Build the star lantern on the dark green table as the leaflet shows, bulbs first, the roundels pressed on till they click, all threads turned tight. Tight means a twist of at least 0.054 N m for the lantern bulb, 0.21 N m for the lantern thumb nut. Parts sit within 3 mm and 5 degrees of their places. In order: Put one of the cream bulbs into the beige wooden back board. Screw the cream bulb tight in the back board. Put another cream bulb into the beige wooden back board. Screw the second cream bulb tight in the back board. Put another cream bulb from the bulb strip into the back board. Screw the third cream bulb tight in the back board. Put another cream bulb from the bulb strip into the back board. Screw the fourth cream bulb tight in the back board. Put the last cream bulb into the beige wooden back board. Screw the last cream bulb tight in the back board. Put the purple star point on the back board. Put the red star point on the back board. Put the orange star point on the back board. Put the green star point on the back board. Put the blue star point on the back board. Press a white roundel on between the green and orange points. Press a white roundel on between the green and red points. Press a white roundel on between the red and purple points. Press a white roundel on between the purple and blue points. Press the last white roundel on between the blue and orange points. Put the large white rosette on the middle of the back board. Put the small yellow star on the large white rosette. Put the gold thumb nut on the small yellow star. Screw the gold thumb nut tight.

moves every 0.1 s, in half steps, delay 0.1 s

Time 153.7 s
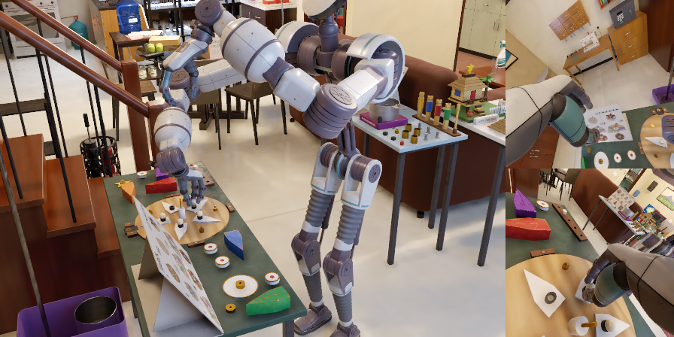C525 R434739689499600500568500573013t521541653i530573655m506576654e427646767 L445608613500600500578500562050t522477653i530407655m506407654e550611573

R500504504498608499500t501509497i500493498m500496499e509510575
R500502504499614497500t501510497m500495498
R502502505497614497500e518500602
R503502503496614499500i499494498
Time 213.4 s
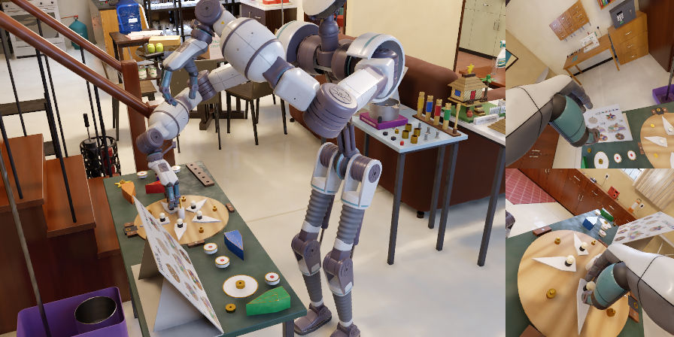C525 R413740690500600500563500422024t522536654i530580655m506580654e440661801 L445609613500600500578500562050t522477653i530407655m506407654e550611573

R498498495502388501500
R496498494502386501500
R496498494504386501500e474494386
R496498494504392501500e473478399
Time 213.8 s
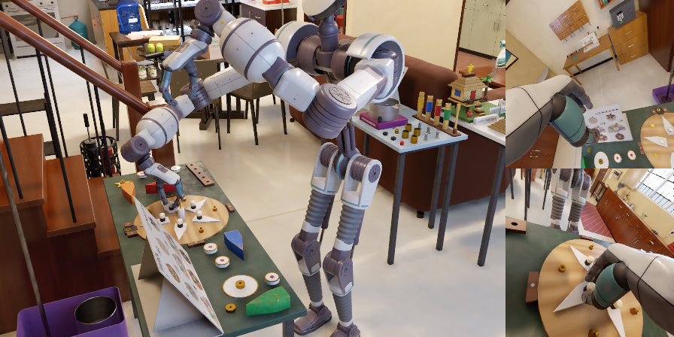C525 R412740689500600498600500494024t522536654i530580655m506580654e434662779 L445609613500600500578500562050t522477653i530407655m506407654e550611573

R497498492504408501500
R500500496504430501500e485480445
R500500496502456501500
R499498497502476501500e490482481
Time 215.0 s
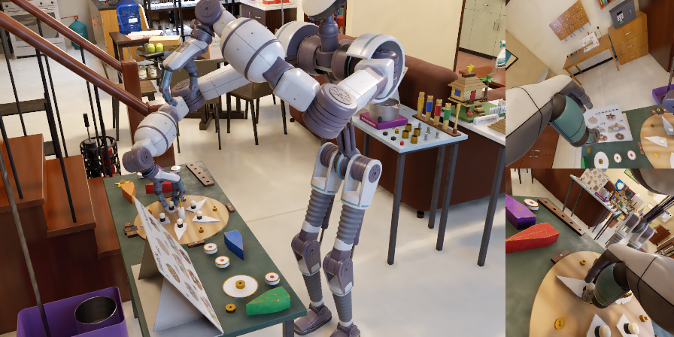C525 R412740688500600500583500557015t522541654i530575655m506577655e430657766 L445609613500600500578500562050t522477653i530407655m506407654e549611573

R500500500498518499500t500505500i500499500m500501500
R499500502498530499500t500502499i500497499m500499499
R499502502500550500500t500506498i500495498m500498499
R502502501500572500500t501508497i500493498m500496499e509506549
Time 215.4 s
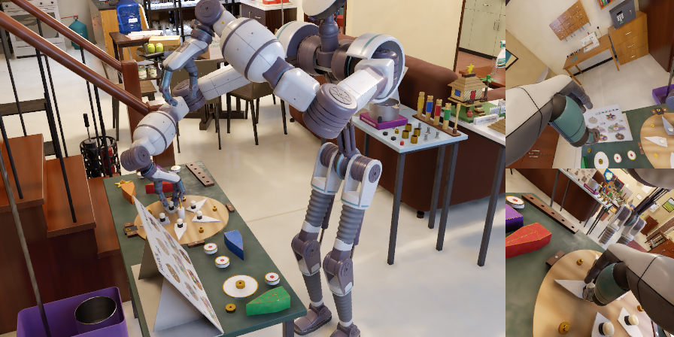C525 R412740689500600500593500536012t522543653i530574655m506577654e431658770 L445609613500600500578500562050t522477653i530407655m506407654e549611573

R503502503498592499500m500496499
R503500503498608499500t501509498i499493498
R503502503496614499500t501509497m500496498e522498612
R501502503496614499500t501510497i499493497
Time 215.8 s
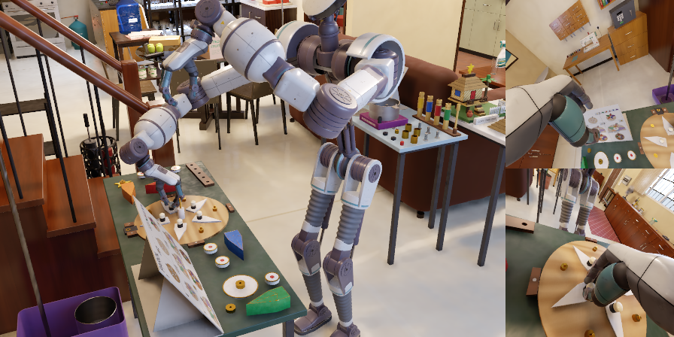C525 R413740689500600502593501462010t522543653i530573655m506576654e435659788 L445609613500600500578500562050t522477653i530407655m506407654e550611573

R502500501496608500500
R502500501496602500500i500492497e530476602
R500500500496590500500
R500500500496576500500
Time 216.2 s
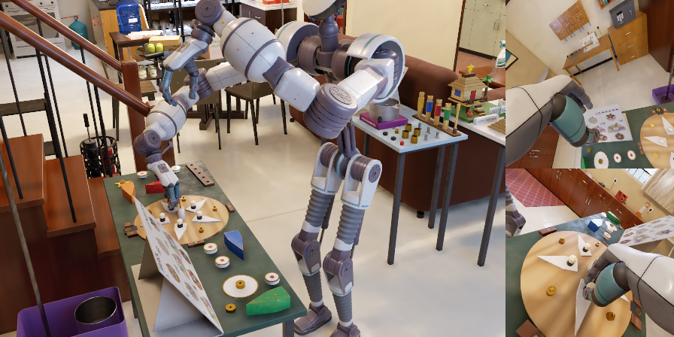C525 R413740689500600502542502409010t522544653i530573654m505576654e440655808 L445608613500600500578500562050t522477653i530407655m506407654e550611573

R500500500496566500500
R500500500496562500500e523500546
R500500500497562501500e531524540
R500500500497562501500e539544533
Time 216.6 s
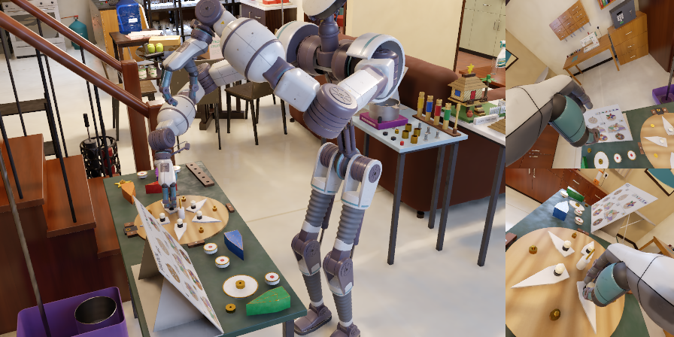C525 R414740689501600501495501400010t522544653i530573654m505576654e445655817 L445609613500600500578500562050t522477653i530407655m506407654e549611573

R498500499499562502500e544556524
R498500499499564502500
R498500499499566502500
R498500499499568502500
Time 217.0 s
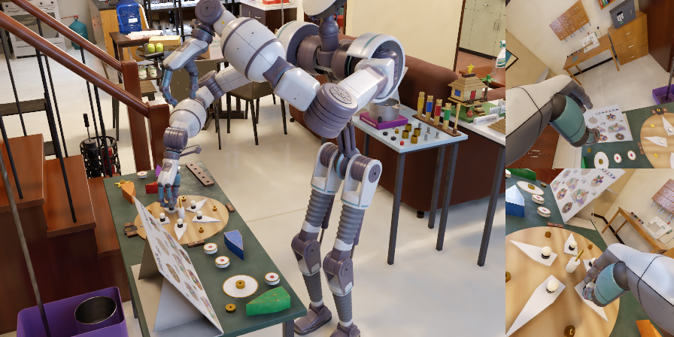C525 R414740688501600500450500413010t522544653i530573654m505576654e452666820 L445609613500600500578500562050t522477653i530407655m506407654e550611573

R496500500501574503500
R496500499502588501500
R496500499502602501500
R494500498502610501500
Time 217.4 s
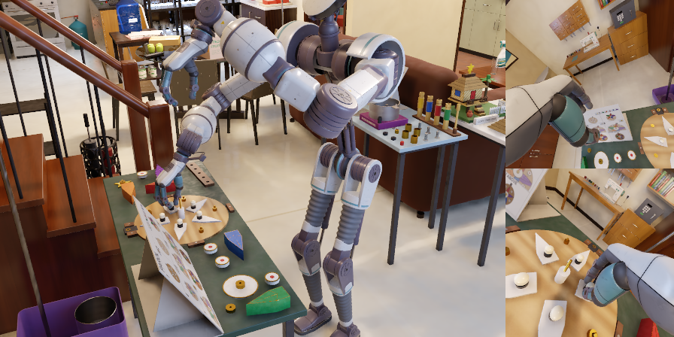C525 R414740687502600499408501460010t523544653i531573654m505575654e459682812 L445609613500600500578500562050t522477653i530407655m506407654e550611573

R496500500504612501500e525594387
R496498500504600501500t498510497e512568389
R497498501506582502500
R497498501506548502500
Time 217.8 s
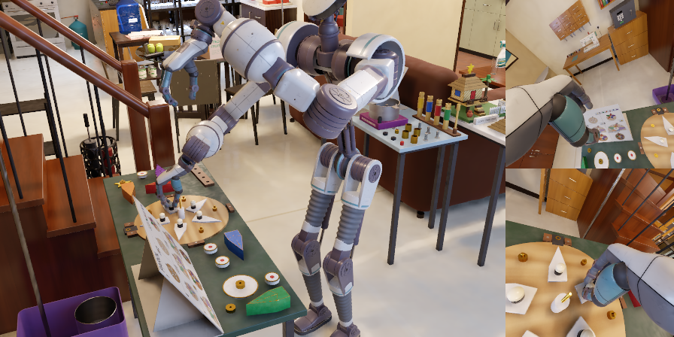C525 R413740687500600498405501532010t523542653i530572654m506574653e464699791 L445609612500600500578500562050t522477653i530407655m506407654e549611573

R499498502504516500500
hold
hold
R501498503t499509498i499496499m500499500
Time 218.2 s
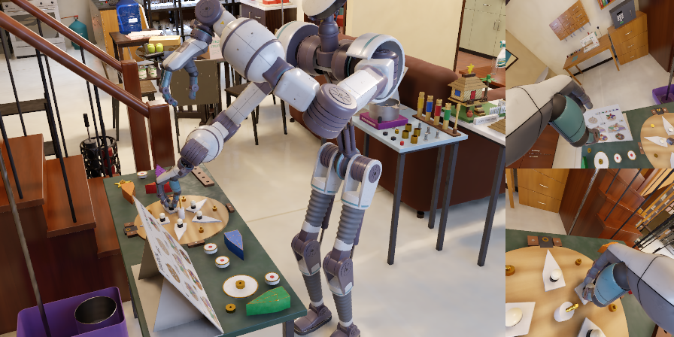C525 R413740687500600499408501540010t523542653i530572654m505574653e465700787 L445609613500600500578500562050t522477653i530407655m506407654e549611573

Rt500503499i500499500
R501498503500496500500t500499500i500501500m500501500
R501500503500492500500
R503500503500480500500t499499500m500501500e490482524
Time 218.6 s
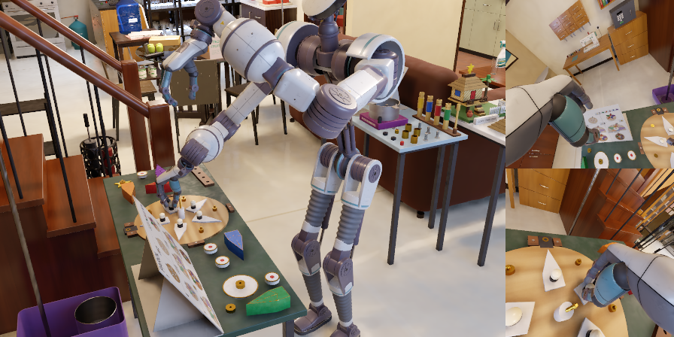C525 R413740687500600500408500538013t524540654i530573654m505575653e465700788 L445609613500600500578500562050t522477653i530407655m506407654e549611573

R504500501500466500500i500501500m500502500
R504500501500442500500t499498500i500503500m500504500
R504502501500418500500t499497499i500504499e476436594
R505500504498400499500t499496499m500501500
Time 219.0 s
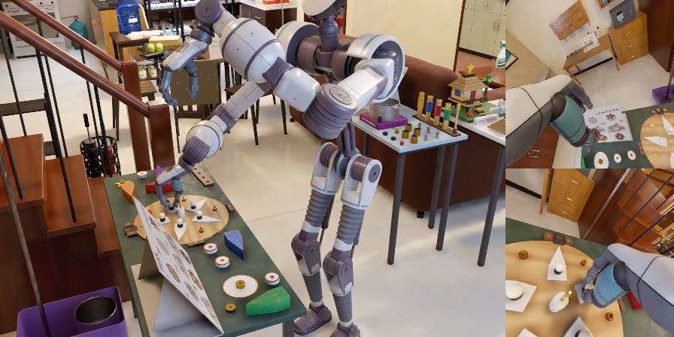C525 R413740687499600501400499500019t523538654i530576654m505578653e461691801 L445609613500600500578500562050t522477653i530407655m506407654e549611573

R505500504498392499500t500498500
R505500504496396499500t500499500i500502500m500500501e472398588
R506500502497402497500t499500500i500501501m500501501
R504500501497412497500
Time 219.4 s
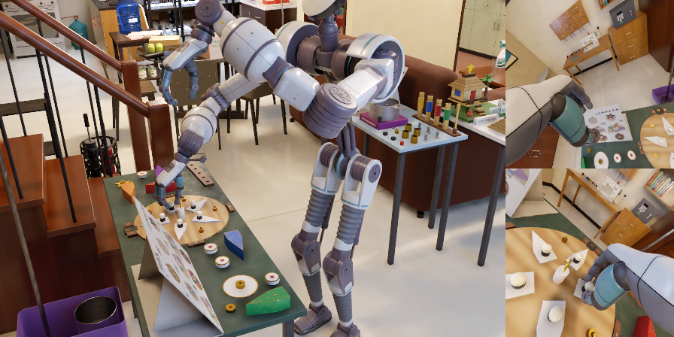C525 R413740688499600502427501432022t522536653i530579654m505578654e454672817 L445609613500600500578500562050t522477653i530407655m506407654e549611573

R503500503494424498500
R500498504494432498500i499500500m500501500
R499498502497436497500
R499498502497438497500e472460489
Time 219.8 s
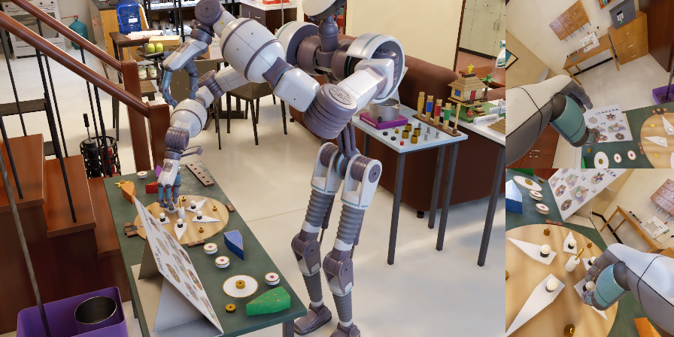C525 R413740689499600501470501404023t522536653i530579655m505579654e449661820 L445609613500600500578500562050t522477653i530407655m506407654e549611573

R499498502496438499500
R497498501498438499500
R498500499499436497500
R497498501499430497500
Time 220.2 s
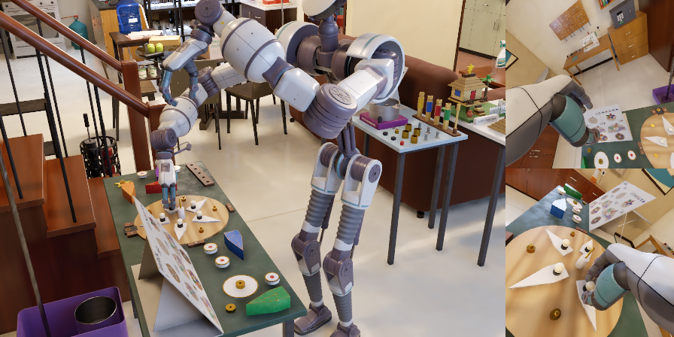C525 R413740689499600501516501401023t522536653i529580655m505580654e445659815 L445609613500600500578500562050t522477653i530407655m506407654e549611573

R498498499498426499500
R498498499500418500500i501500500
R498500499503402499500
R497500497503392499500e464514389
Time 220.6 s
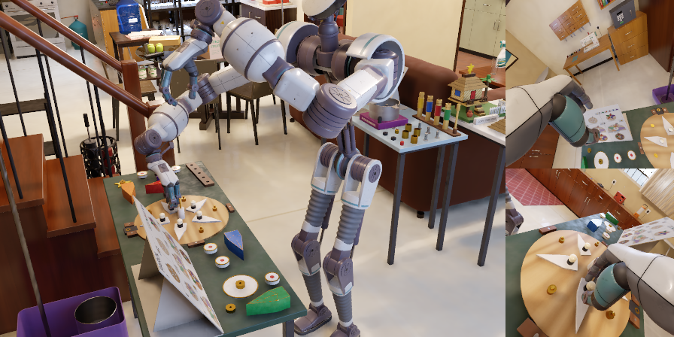C525 R413740690499600500570500429023t522536653i530580655m505580654e441664801 L445609613500600500578500562050t522477653i530407655m506407654e549611573

R496500494503388499500
R496498494502386501500i499500500
R498498495502386501500e475492389
R498498495504392501500e474478404
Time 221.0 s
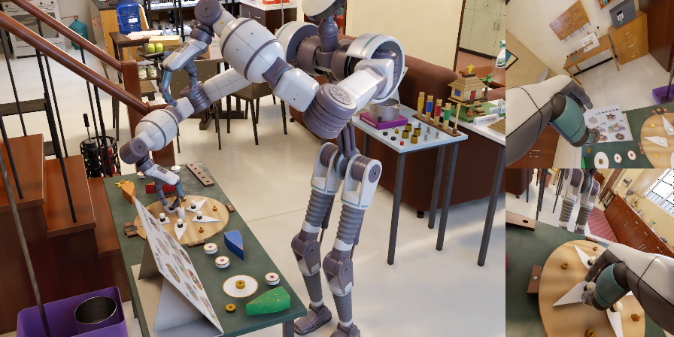C525 R412740689500600498600500504023t522536653i530580655m505580654e435664779 L445609613500600500578500562050t522477653i530407655m506407654e549611573

R498496493504408501500e477472422
R501500496504428500500e481470445
R499498497502456501500e485470468
R501500498502478501500
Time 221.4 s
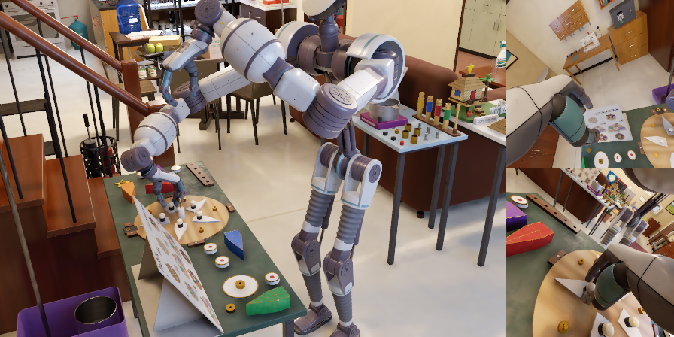C525 R411740688500600499584500554023t522536653i529580655m505580654e431658767 L445609613500600500578500562050t522477653i530407655m506407654e550611573

hold
R500500500500498500500
hold
hold
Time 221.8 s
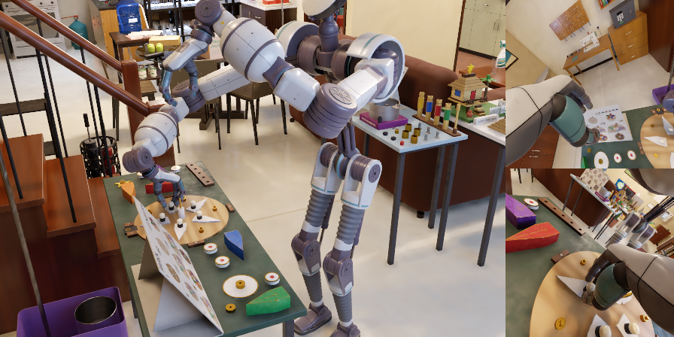C525 R411740688500600500582500557023t522536653i529580655m505580654e431657766 L445609613500600500578500562050t522477653i530407655m506407654e550611573

Rt500502500i500497500m500497500
Rt500504500i500495500m500495500
R501502498500502500500i500495500m500495500
R500502500500506500500t500504500i500495500m500498500
R500500500500518500500t500504500i500499500m500501500
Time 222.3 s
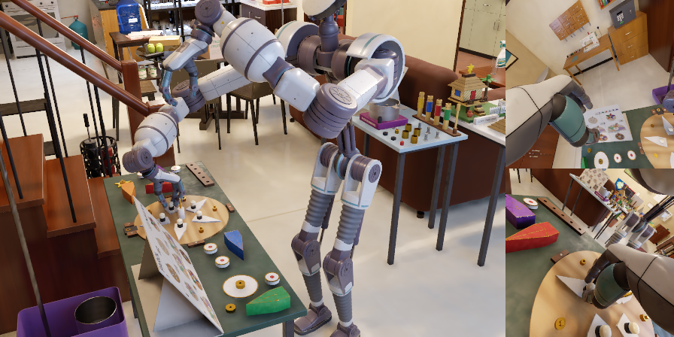C525 R412740688500600500583500555015t522540653i529575655m505576655e431658766 L445609613500600500578500562050t522477653i530407655m506407654e550611573

R500500500500530500500e500498517
R499500502498550499500t500504500
R501500503498572499500t500502499i500496499m501497499
R503502503499592497500t500506498i500492498m501495499e512508572
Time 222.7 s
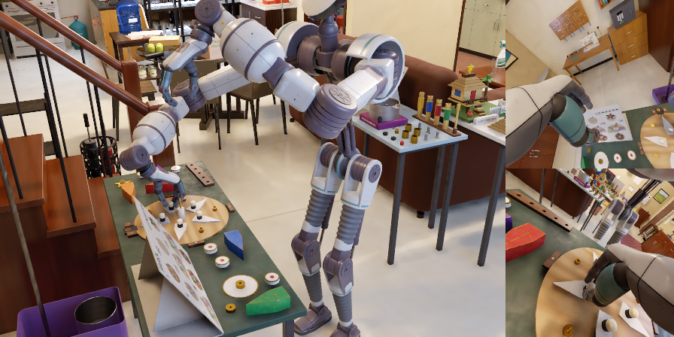C525 R412740689499600500598501522013t522543653i530575655m505578655e432659773 L445609613500600500578500562050t522477653i530407655m506407654e549611573

R503502503498604499500t501510497i500489497m501493498
R503500503496608499500t502515495i500488496
R503500503496610499500t502515495m500494497e529492612
R502502501496608499500t502516495i499488496m500493497
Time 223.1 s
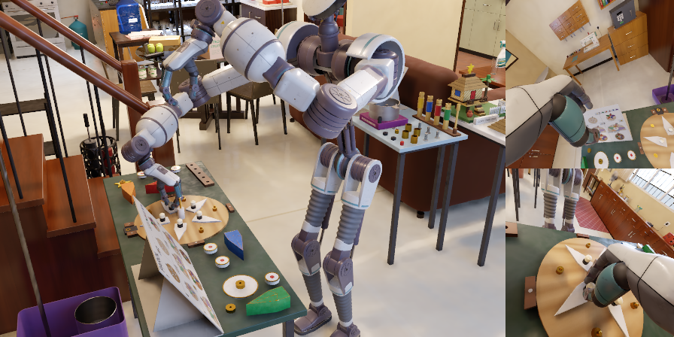C525 R413740689500600502584501446010t522544653i531572654m506576655e436659793 L445609613500600500578500562050t522477653i530407655m506407654e550611573

R502500501496604500500
R502500501496592500500m500494498e525474589
R500500500496578500500
R500500500496570500500
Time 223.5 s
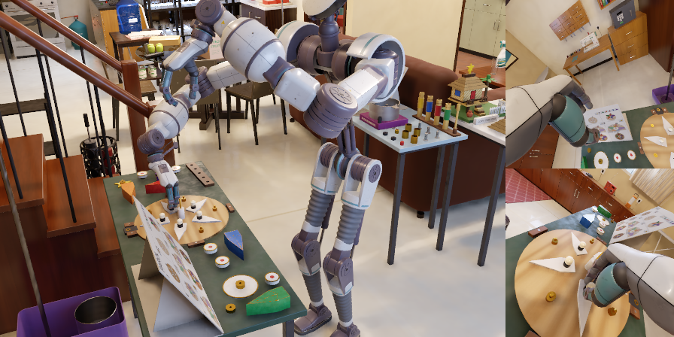C525 R413740689501600502532501405010t522544653i530573655m505575654e441654810 L445609613500600500578500562050t522477653i530407655m506407654e550611573

R500500500497566501500
R500500500497564501500e522502537
R500500500497562501500e531528531
R500500500497560501500e537548526
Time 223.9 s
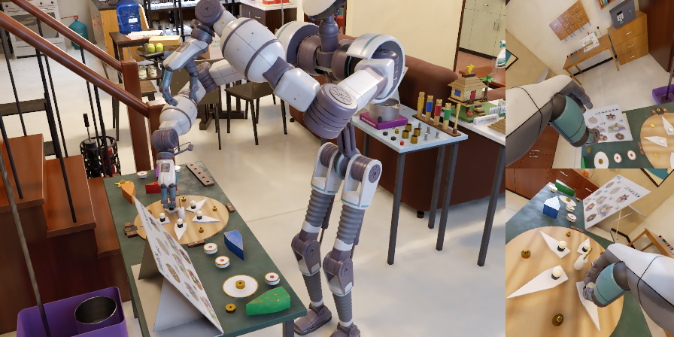C525 R414740688501600501484501401010t522544653i530573655m505575654e445655818 L445609613500600500578500562050t522477653i530407655m506407654e550611573

R500500500499562502500e538554517
R498500499499566502500
R497500501501568503500
R498500499501576503500
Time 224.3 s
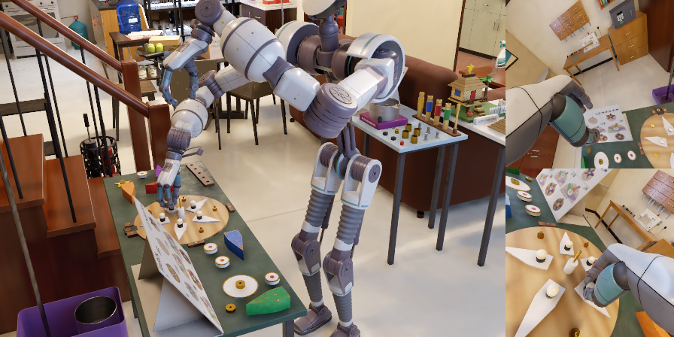C525 R414741688501600500441501420009t521544653i530572655m505576655e452666820 L445609613500600500578500562050t522477653i530407655m506407654e550611573

R496500500501588503500
R494500500502598501500e525586441
R494498500502606501500t506515495i499490496m501493497
R493498502504604501500e519584404
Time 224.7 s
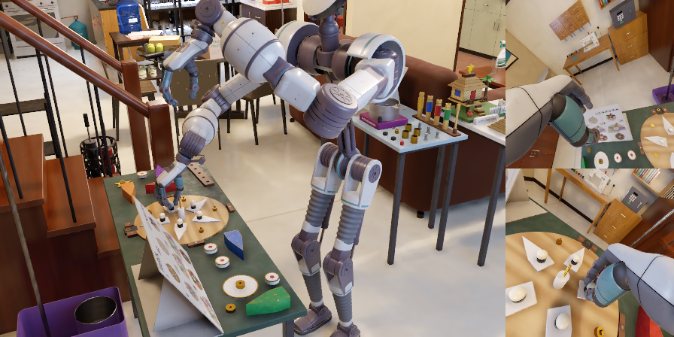C525 R414741687501600498403501477008t518544652i530568654m506577655e458683808 L445609613500600500578500562050t522477653i530407655m506407654e550611573

R494498504504590501500t508516495i499494498m501491497e507560406
R493498506504572501500t504515495m500489496
R497498507504556500500
R499498508504538500500t499513496i499500500
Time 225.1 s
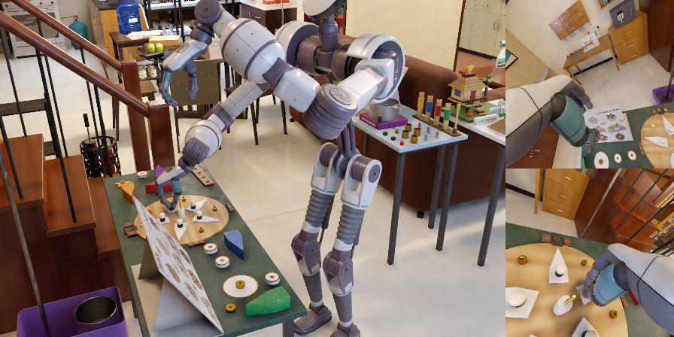C525 R413741686500600498405501532003t525547652i530563652m505577655e461695791 L445609612500600500578500562050t522477653i530407655m506407654e550611573

R501498509504518500500e496506477
hold
Rt499514496i500497499m501491497
hold
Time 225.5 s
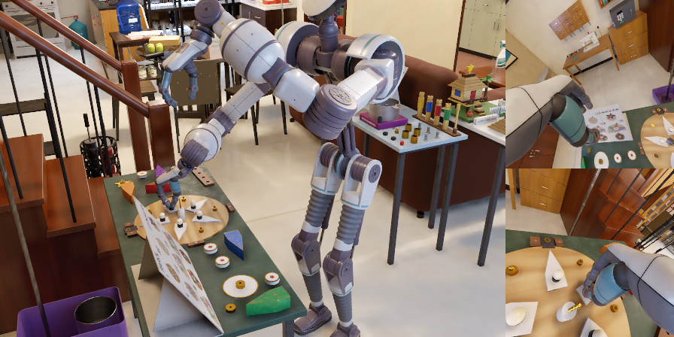C525 R413741686500600499408500539003t524547652i530563652m505577655e461696788 L445609612500600500578500562050t522477653i530407655m506407654e550611573

R502500512t499507497i500498499m500495498
Rt500500499i499500500m499500500
Rt500499500i499501500
Ri500502500m500501500
Rt499500500i500503500
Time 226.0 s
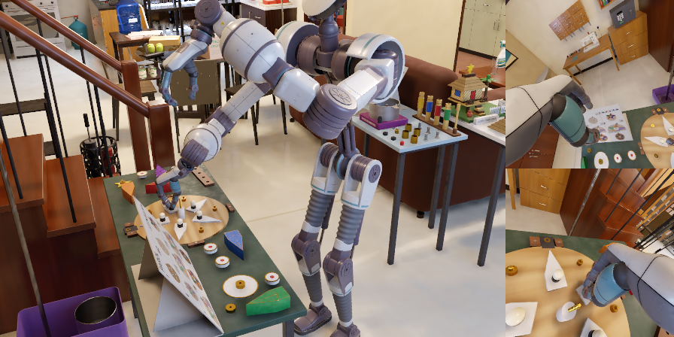C525 R412741686500600499408500539005t525545652i530562652m505578656e461696788 L445609612500600500578500562050t522477653i530407655m506407654e549611573

Rt500499499m501502499
R503490510t499495499i500509501m500505499
R500476511t498489500i500519502m501508499
R498458516503498499500t497486501i499522502m500509500
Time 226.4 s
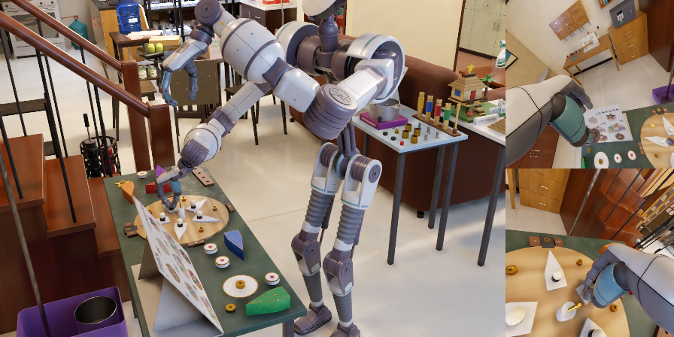C525 R412738687500600500408500540017t524540652i530571652m505583655e460696789 L445609613500600500578500562050t522477653i530407655m506407654e549611573

R498448521501492498500t497485501i499523502m500509500
R490450541500484500500t498488501m500510500
R480462574500476500500t499489501i500511501m500510500e488438601
R471474600500470500500t500489500i501508500m500511500e495416633
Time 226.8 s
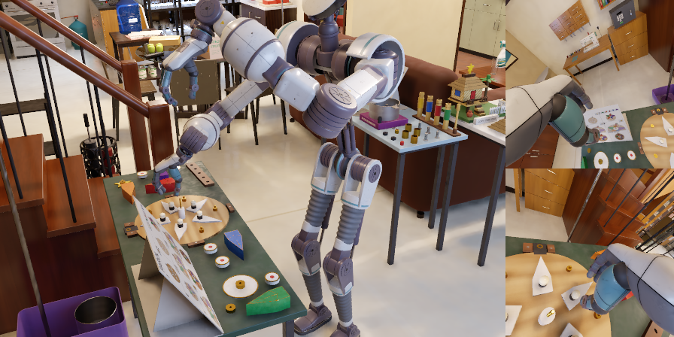C525 R410729696499600500404499530050t521524653i529594654m505595655e458688801 L445609613500600500578500562050t522477653i530407655m506407654e549611573

R468484612500466500500t500489500i501509500m500511500e503398645
R470494615499464497500t500489500i500510500m500511500
R470498609499464497500m500506500
R472500603498466499500i500504500
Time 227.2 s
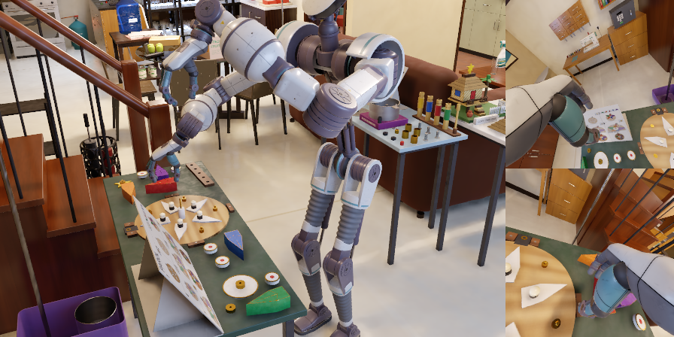C525 R403726720500600500400500504075t521511654i530605655m505607655e459664830 L445609613500600500578500562050t522477653i530407655m506407654e550611573

R474502599498466499500m500499500
R471504600498468499500
R473508601498468499500
R474514599499470497500
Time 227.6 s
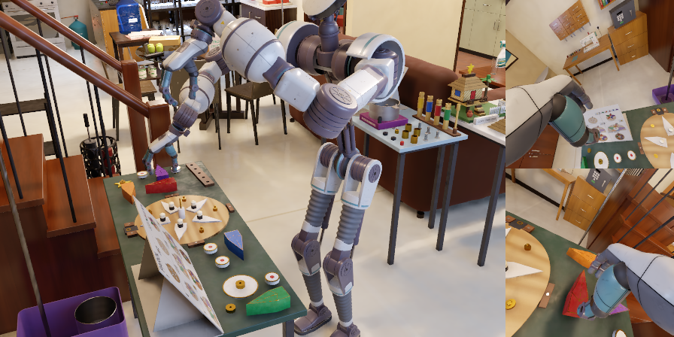C525 R398727741499600500402499480077t521509654i530606655m505607655e461630848 L445609613500600500578500562050t522477653i530407655m506407654e550611573

R476520594499474497500
R481526570498482499500
R487528542498490499500
R494524519
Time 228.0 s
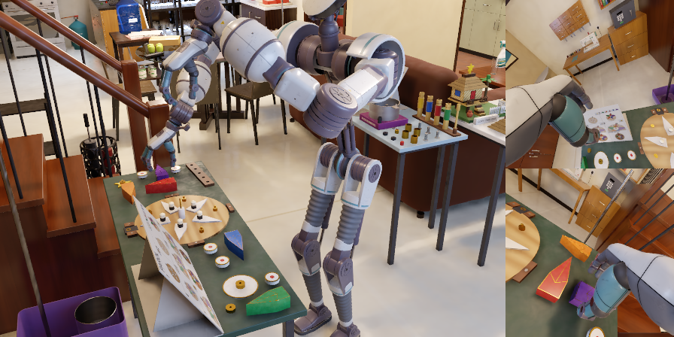C525 R394732756500600500406500466077t521509654i530606655m505607655e460611849 L445609613500600500578500562050t522477653i530407655m506407654e550611573

R498514506500498500500
R500508500
R500504500
hold
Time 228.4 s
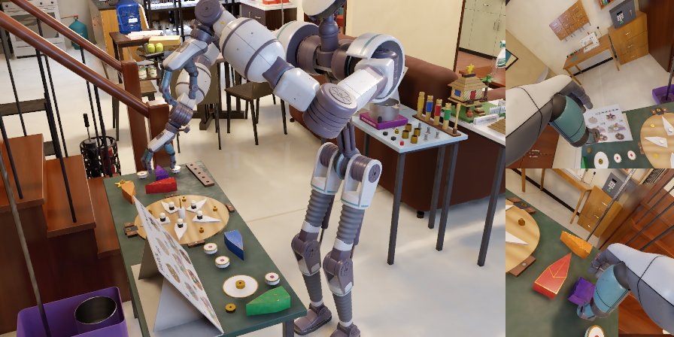C525 R393734756500600500406500465077t521509654i530606655m505607655e461612849 L445609613500600500578500562050t522477653i530407655m506407654e550611573

hold
R503514499t500502500i500496500m500496500
R503528499t500504500i500495500m500495500
R503534499i500495500m500495500
R501532498t500503500
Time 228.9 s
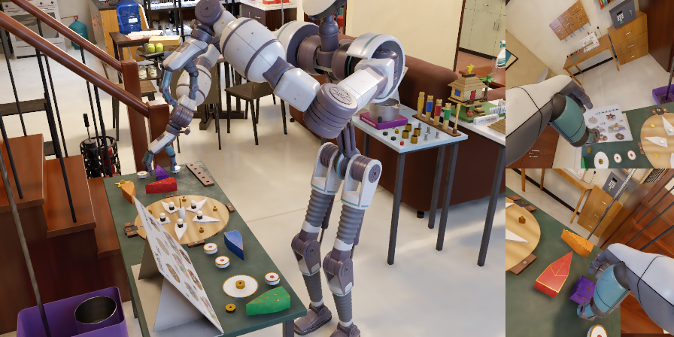C525 R394737756500600500406500466071t521512654i530603655m505603655e461617849 L445609613500600500578500562050t522477653i530407655m506407654e550611573

R501524498t500501500
R500516500t500506500i500495500m500497500
R500506500500500500500t500501500i500499500m500499500
R500504500t500503500i500498500m500499500
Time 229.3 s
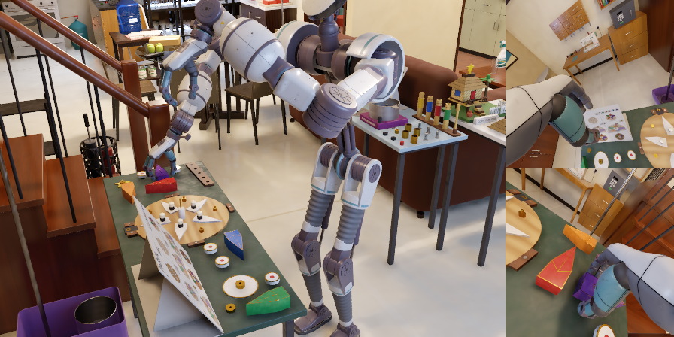C525 R394742756500600500406500466064t521515654i530599655m505600655e462622849 L445609613500600500578500562050t522477653i530407655m506407654e550611573

Rt500499500i500502500m500501500
hold
hold
Rt500503500i500496500m500495500
R498500499t500505500i500495500
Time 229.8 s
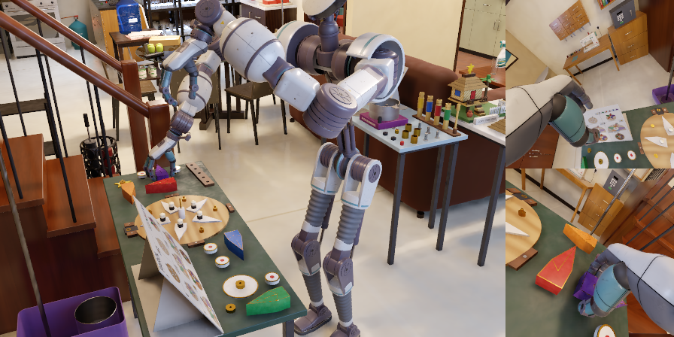C525 R394742756500600500406500466065t521515654i530600655m505600655e462622849 L445609613500600500578500562050t522477653i530407655m506407654e550611573

Ri500495500m500494500
Rt500504500i500495500m500494500
Rt500504500i500495500m500494500
Rt500504500i500495500m500494500
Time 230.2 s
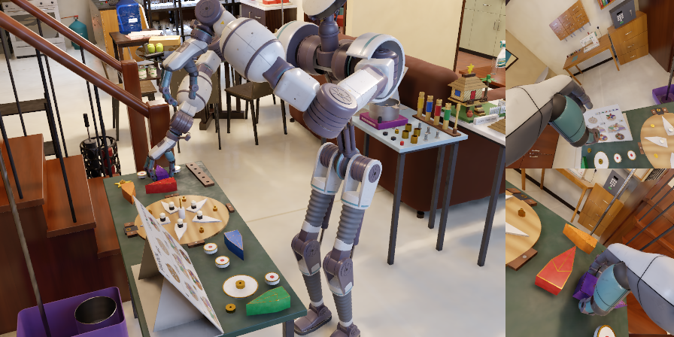C525 R393742756500600500406500466052t521520654i530593655m505593655e462622849 L445609613500600500578500562050t522477653i530407655m506407654e550611573

Rt500500499i500495500m500499500
Rt500501499i500499500m500498499
Rt500506499i500498500m500497499
Rt501512499i500496499m500496499
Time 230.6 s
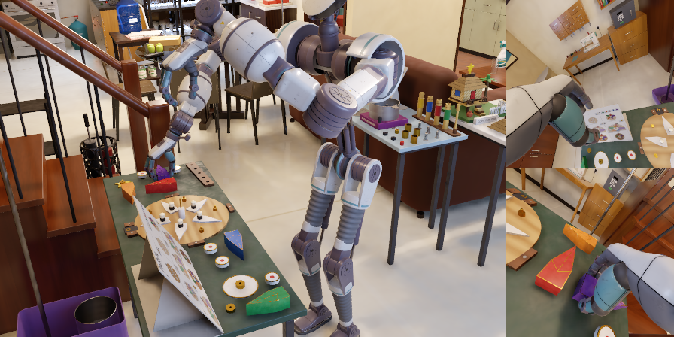C525 R393742756500600500406500466050t522520653i530590655m505590655e462622849 L445609613500600500578500562050t522477653i530407655m506407654e550611573

R500498500t501514499i500493499m500496499
R500484500
R501468498t500513498i500492498m501494498
R503452486500498500500
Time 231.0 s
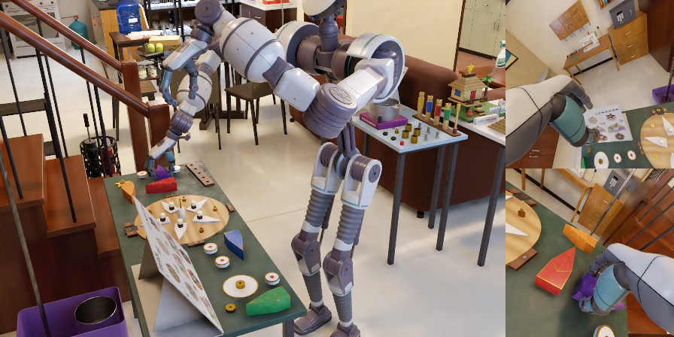C525 R393740756500600500406500466047t522523653i530590655m505590655e461619849 L445609613500600500578500562050t522477653i530407655m506407654e550611573

R509446467500494500500
R518450434500490500500
R527460405500488500500
R533474384500486500500e500612485
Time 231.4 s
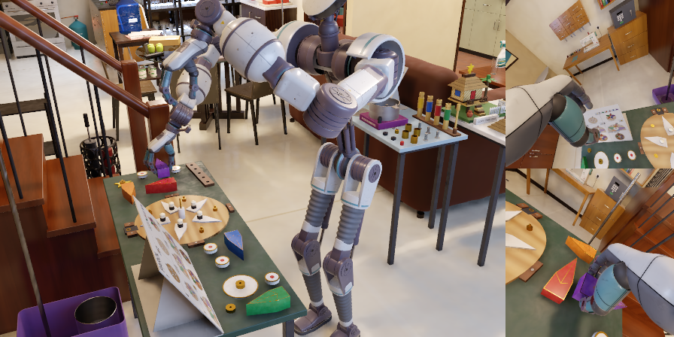C525 R396730746500600500408500461047t522522653i530589654m506590654e461622849 L445609613500600500578500562050t522477653i530407655m506407654e550611573

R535480374500484500500
R537486368500482500500
R537488368500482500500
R537494368500482500500
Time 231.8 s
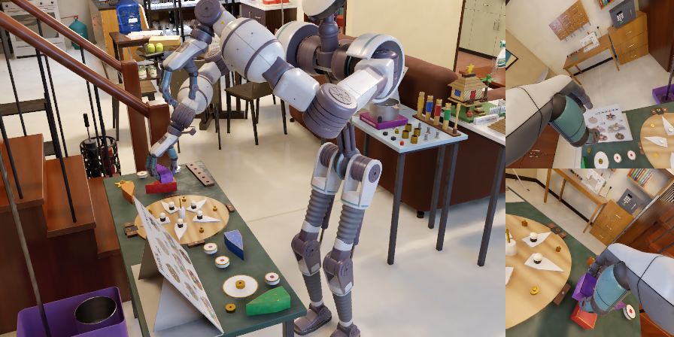C525 R404726719500600500413500450047t522522653i530589654m506590654e459651839 L445609613500600500578500562050t522477653i530407655m506407654e549611573

R538498373499482502500
R532502386499486502500
R526510407499490502500e487568424
R519526436500492500500e495546447
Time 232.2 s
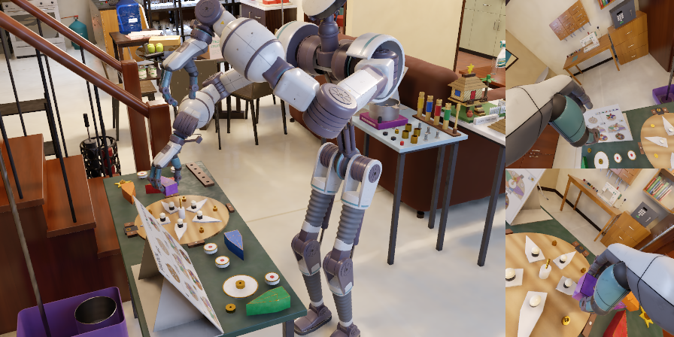C525 R411726693500600500420500440047t522522653i530589654m506590654e456672820 L445609613500600500578500562050t522477653i530407655m506407654e549611573

R511540466e504534469
R505544487
R504546500
R500528500497500501500
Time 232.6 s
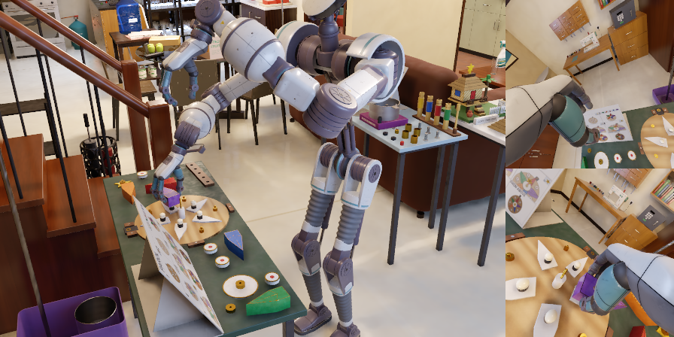C525 R414735687501600501421501438047t522522653i530589654m506590654e458678816 L445609613500600500578500562050t522477653i530407655m506407654e549611573

R498514499
R500508500
hold
hold
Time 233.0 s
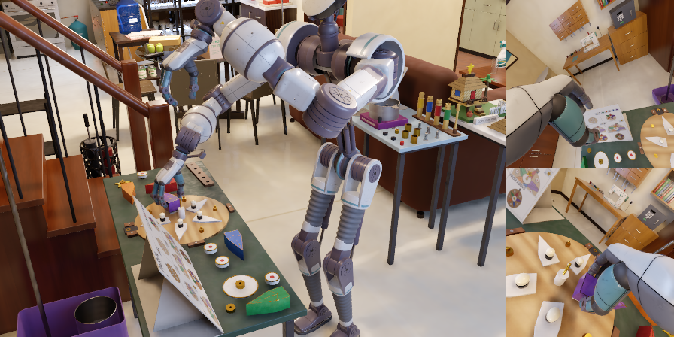C525 R413738686500600500421500438047t522522653i530589654m506590654e458679816 L445609613500600500578500562050t522477653i530407655m506407654e549611573

hold
R499502502502500501500
R499504502
R500510500
R500516500
